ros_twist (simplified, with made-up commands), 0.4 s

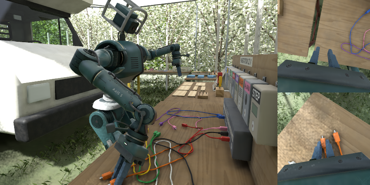R 296 -669 15, -32 -38 -87, -76 65 0, 14. L 339 374 232, 20 -1 -98, -2 -100 0, 28. Base. Camera 530 -1119 368, -33 93 -18, 94 33 -2

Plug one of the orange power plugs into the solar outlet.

right_twist: {linear: {x: 0.057, y: 0.059, z: 0.096}, angular: {x: -0.02, y: 0.01, z: 0.66}}
right_gripper: {position: 0.000}
left_twist: {linear: {x: 0.000, y: 0.000, z: 0.000}, angular: {x: 0.00, y: 0.00, z: 0.00}}
left_gripper: {position: 0.028}
cmd_vel: {linear: {x: 0.000, y: 0.000}, angular: {z: 0.000}}
